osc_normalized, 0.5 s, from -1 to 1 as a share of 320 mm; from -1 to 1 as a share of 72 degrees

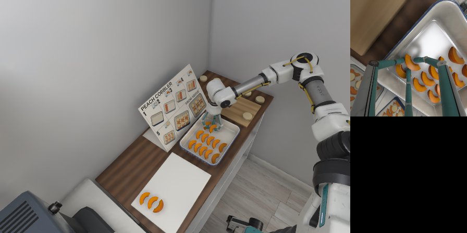R 519 -381 18, 0 0 -100, -10 99 0, 31, tips 0 -21 199, 21 11 199, -18 10 199. Base. Camera 301 316 989, 36 -53 -77, -87 -48 -7

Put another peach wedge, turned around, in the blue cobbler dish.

[0.006, 0.078, 0.151, 0.001, 0.000, -0.083, 0.63, 0.000, -0.003, 0.000, -0.001, 0.002, 0.000, -0.002, 0.004, 0.000, 0.000, 0.000, 0.000]
